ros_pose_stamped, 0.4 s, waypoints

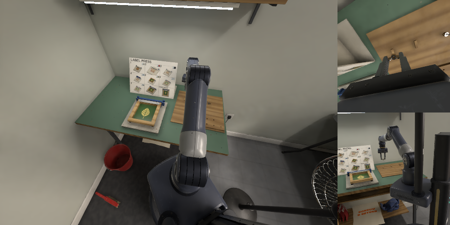R 600 -347 114, 1 0 -100, -71 -71 -1, 31. Base. Camera 9 119 729, 56 -27 -79, -44 -90 0
pose: {position: {x: 0.5996, y: -0.3466, z: 0.1136}, orientation: {x: -0.924, y: 0.381, z: -0.003, w: 0.003}}
gripper: {position: 0.0311}
base: {forward: 0.0000, left: 0.0000, turn_left: 0.000}

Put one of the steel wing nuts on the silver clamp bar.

pose: {position: {x: 0.5849, y: -0.3232, z: 0.1252}, orientation: {x: -0.961, y: 0.276, z: -0.002, w: 0.002}}
gripper: {position: 0.0000}
base: {forward: 0.0002, left: 0.0000, turn_left: 0.000}
